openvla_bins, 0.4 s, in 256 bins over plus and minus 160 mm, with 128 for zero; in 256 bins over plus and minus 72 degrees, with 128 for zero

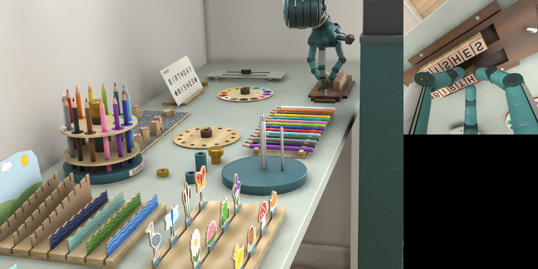R 360 -170 1963, 8 93 35, -98 13 -14, 22, tips 0 -20 152, 15 9 152, -18 10 152. Base. Camera 515, -6 -95 -31

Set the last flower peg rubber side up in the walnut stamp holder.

121 112 120 128 126 127 43 128 128 128 130 129 128 128 128 129 128 128 128
